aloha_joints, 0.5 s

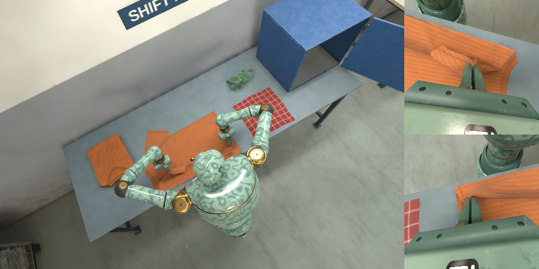R joints 100 51 -107 118 149 -109 99, 315 -218 60, -60 0 -80, 0 100 0, 3. L joints -52 129 50 119 145 -94 82, 362 255 94, -41 -1 -91, 0 100 -1, 4. Torso joints 246. Base. Camera -137 81 1547, 39 -10 -92, -48 -87 -11
[-0.908, 2.244, 0.866, 2.075, 2.534, -1.641, 1.432, 0.04, 1.746, 0.887, -1.864, 2.059, 2.604, -1.902, 1.722, 0.02, 0.246, 0.000, 0.000, 0.000]

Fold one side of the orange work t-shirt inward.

[-1.062, 2.362, 0.874, 1.837, 2.566, -1.631, 1.294, 0.01, 1.695, 0.828, -1.881, 1.910, 2.653, -1.938, 1.645, 0.03, 0.246, 0.000, 0.000, 0.000]
